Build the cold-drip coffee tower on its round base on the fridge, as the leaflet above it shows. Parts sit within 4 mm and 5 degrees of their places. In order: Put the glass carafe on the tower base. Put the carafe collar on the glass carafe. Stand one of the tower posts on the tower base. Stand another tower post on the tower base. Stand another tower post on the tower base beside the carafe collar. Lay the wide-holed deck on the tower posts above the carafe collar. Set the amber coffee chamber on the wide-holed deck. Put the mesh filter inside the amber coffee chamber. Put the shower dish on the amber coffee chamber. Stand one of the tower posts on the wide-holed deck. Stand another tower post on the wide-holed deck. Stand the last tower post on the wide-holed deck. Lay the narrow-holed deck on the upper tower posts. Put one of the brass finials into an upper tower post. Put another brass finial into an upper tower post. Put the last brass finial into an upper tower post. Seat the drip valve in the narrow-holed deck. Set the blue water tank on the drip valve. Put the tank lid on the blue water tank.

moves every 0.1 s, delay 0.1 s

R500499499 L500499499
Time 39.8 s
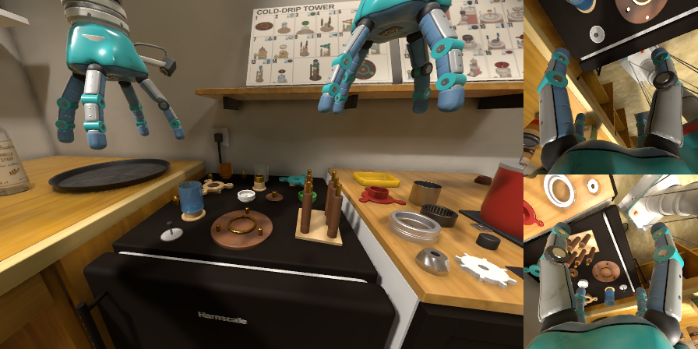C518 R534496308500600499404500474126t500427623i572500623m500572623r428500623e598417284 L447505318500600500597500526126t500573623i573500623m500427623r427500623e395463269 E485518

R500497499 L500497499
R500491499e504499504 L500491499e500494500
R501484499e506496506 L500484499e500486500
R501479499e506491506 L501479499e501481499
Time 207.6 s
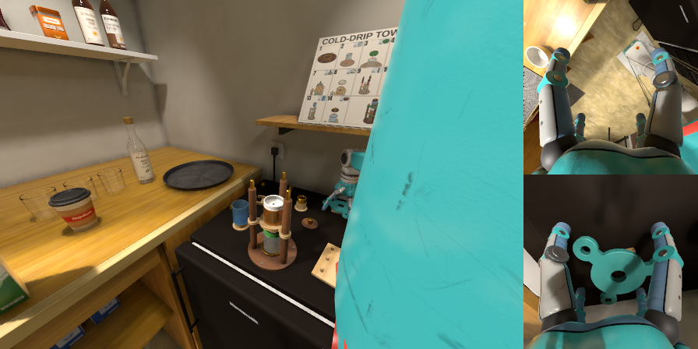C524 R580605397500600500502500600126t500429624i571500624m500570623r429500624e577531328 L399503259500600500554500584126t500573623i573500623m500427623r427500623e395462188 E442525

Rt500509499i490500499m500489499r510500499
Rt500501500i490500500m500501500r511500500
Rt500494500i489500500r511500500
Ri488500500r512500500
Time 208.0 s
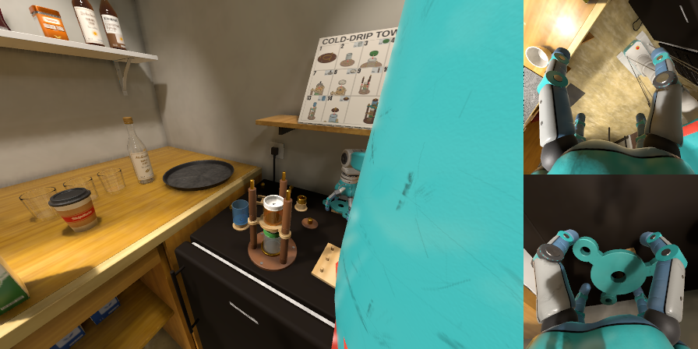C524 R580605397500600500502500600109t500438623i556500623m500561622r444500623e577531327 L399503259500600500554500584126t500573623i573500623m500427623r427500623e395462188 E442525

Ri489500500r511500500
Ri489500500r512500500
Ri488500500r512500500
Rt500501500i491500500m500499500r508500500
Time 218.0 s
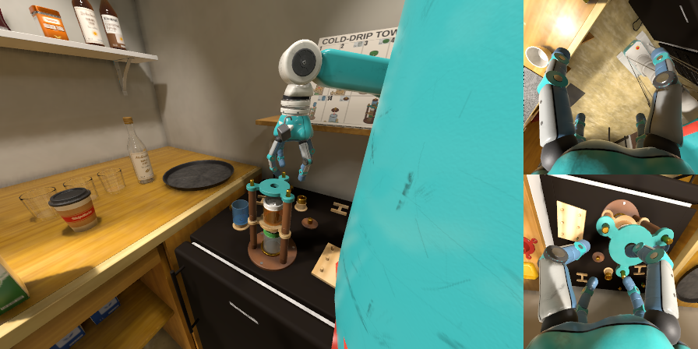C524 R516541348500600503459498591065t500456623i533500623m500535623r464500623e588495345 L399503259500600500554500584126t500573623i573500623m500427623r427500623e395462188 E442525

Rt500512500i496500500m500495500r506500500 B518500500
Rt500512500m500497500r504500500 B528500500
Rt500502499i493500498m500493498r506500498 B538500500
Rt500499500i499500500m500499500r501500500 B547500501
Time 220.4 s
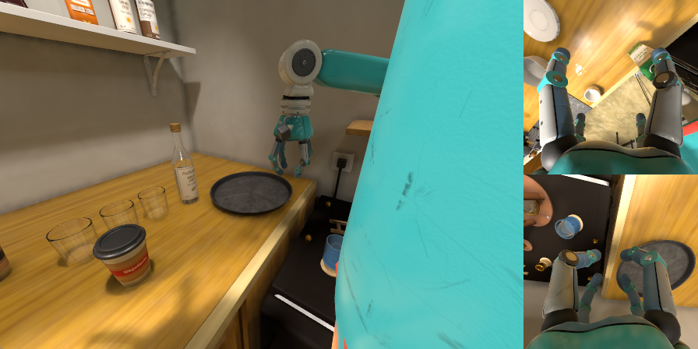C524 R516541348500600503459498591041t500473623i527500623m500527623r473500623e588495345 L399503259500600500554500584126t500573623i573500623m500427623r427500623e395462188 E442525

hold
B500500500
R500499501500501501500
R499501504501504503500
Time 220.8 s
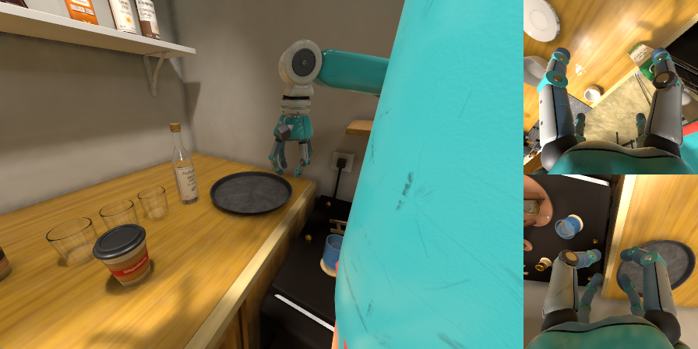C524 R516541348500600503459498591041t500473623i527500623m500527623r473500623e588494345 L399503259500600500554500584126t500573623i573500623m500427623r427500623e395462188 E442525

R496505510502508505500e503514494
R495509517502512508500e505524489
R496512524503517511500e507528484
R500516530504522512500e509532479
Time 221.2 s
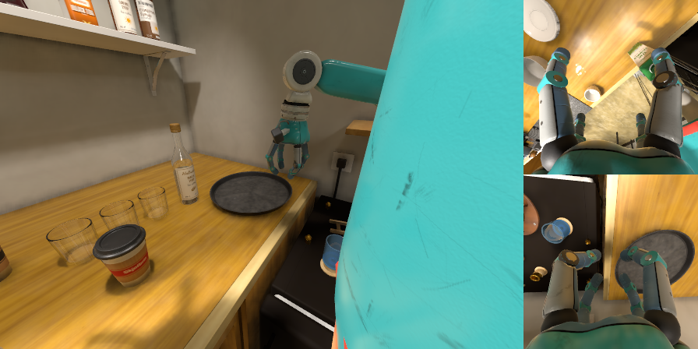C524 R513545355489599507478491597041t500473623i527500623m500527623r473500623e590503340 L399503259500600500554500584126t500573623i573500623m500427623r427500623e395462188 E442525

R508520534505526512500e510535474
R519524538506530512500e511537467
R531529539506533510500e511537461
R544533536506535507500e510535457
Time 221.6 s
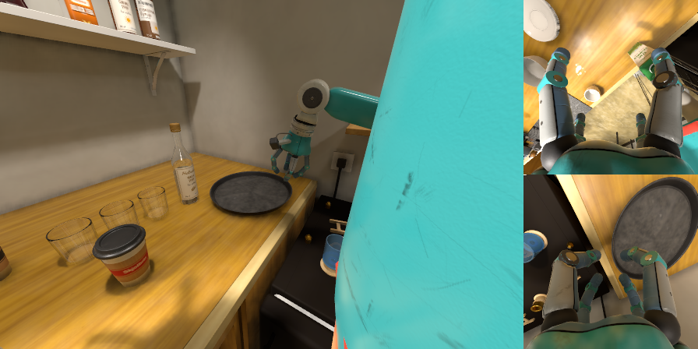C524 R518554370478596520517484597041t500473623i527500623m500527623r473500623e593515331 L399503259500600500554500584126t500573623i573500623m500427623r427500623e395462188 E442525

R557537530506535504500e509532454
R566539521505534502500e508528452
R572539510504532499500e506523453
R572537501503529496500e504518456
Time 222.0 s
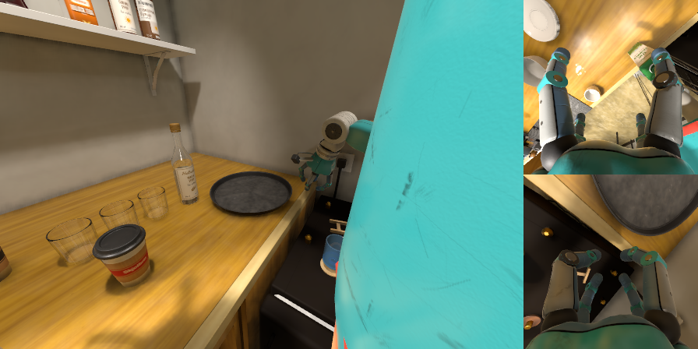C524 R548573383491593537568479570041t500473623i527500623m500527623r473500623e597531306 L399503259500600500554500584126t500573623i573500623m500427623r427500623e395462188 E442525

R566532494503525495500e502513461
R556526489502520495500e502509467
R542518489501514496500e501506476
R526510492501509497500e500504485
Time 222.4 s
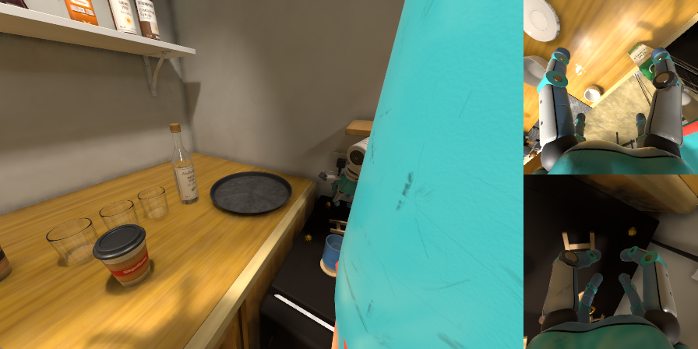C524 R572584380507592539584473547041t500473623i527500623m500527623r473500623e598535295 L399503259500600500554500584126t500573623i573500623m500427623r427500623e395462188 E442525

R512504496e499502493
hold
hold
hold
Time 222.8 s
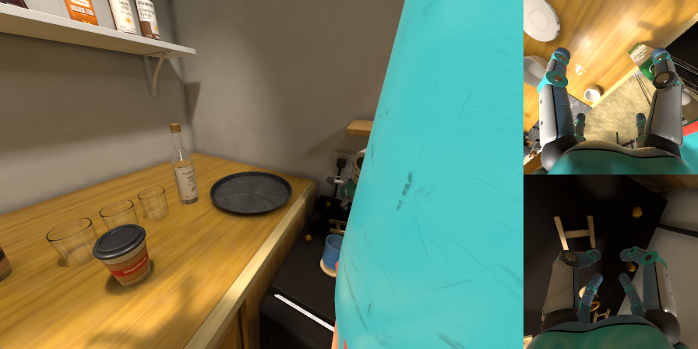C524 R577587378511591539586471542041t500473623i527500623m500527623r473500623e598536290 L399503259500600500554500584126t500573623i573500623m500427623r427500623e395462188 E442525

hold
hold
R499498500
hold
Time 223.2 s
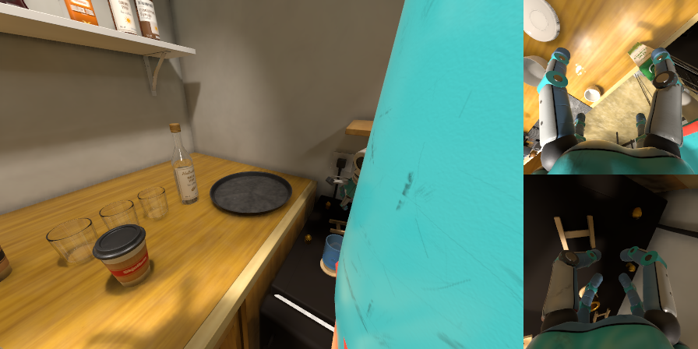C524 R576586378511591539586471543041t500473623i527500623m500527623r473500623e598536290 L399503259500600500554500584126t500573623i573500623m500427623r427500623e395462188 E442525

hold
R507504503
R515509508
R524512513
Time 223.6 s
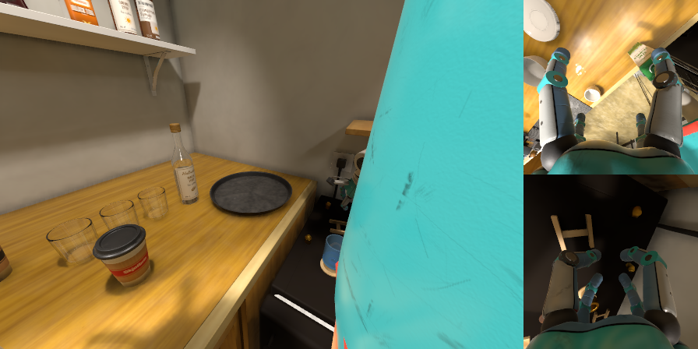C524 R578588379511591539586471543041t500473623i527500623m500527623r473500623e598536291 L399503259500600500554500584126t500573623i573500623m500427623r427500623e395462188 E442525

R530514517
R535514520
R537512522
R533509520
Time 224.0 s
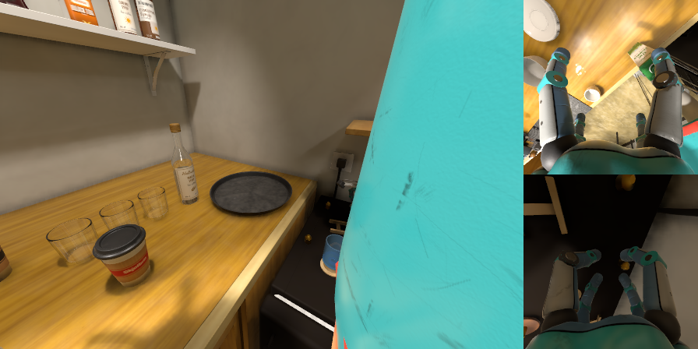C524 R594595389511591539586471543041t500473623i527500623m500527623r473500623e599533298 L399503259500600500554500584126t500573623i573500623m500427623r427500623e395462188 E442525

R527506517
R520504513500500500500
R514503509
R507501504
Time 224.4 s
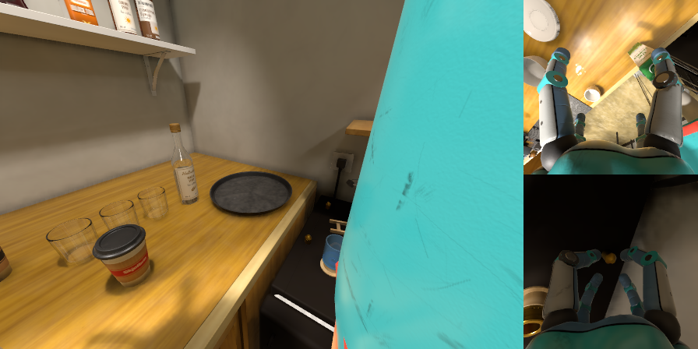C524 R603597394511591539586471543041t500473623i527500623m500527623r473500623e599531303 L399503259500600500554500584126t500573623i573500623m500427623r427500623e395462188 E442525

R503499501
hold
hold
R500503503
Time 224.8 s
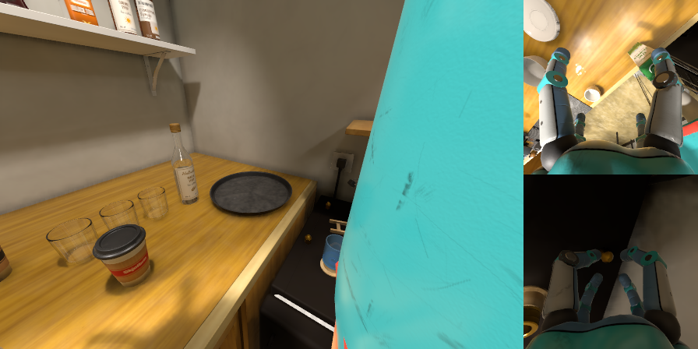C524 R604598395511591539586471543041t500473623i527500623m500527623r473500623e599531304 L399503259500600500554500584126t500573623i573500623m500427623r427500623e395462188 E442525

R500508505
R500510504
R500510501
R500510500
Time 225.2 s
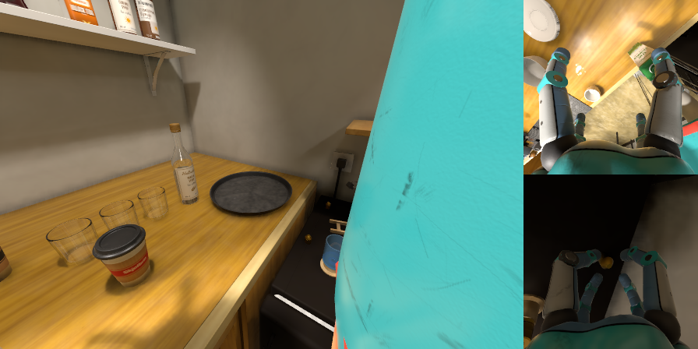C524 R604601397511591539586471543041t500473623i527500623m500527623r473500623e597532306 L399503259500600500554500584126t500573623i573500623m500427623r427500623e395462188 E442525

R501509499
R500505499
hold
hold
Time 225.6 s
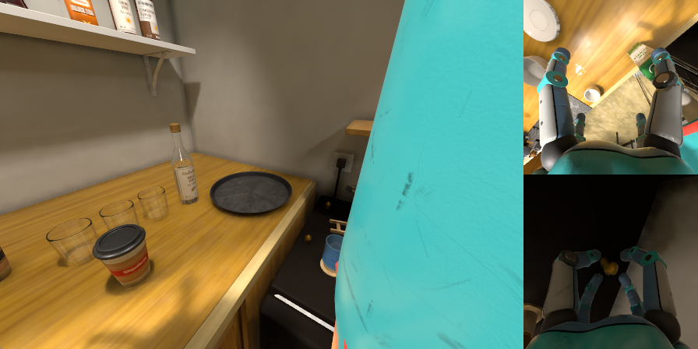C524 R604605397511591539586471543041t500473623i527500623m500527623r473500623e595533307 L399503259500600500554500584126t500573623i573500623m500427623r427500623e395462188 E442525

R501499500
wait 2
Rt500504500i496500500m500497500r503500500
Rt500505500i495500500m500496500r504500500
Rt500505500i495500500m500496500
Rt500505500i495500500m500496500r504500500
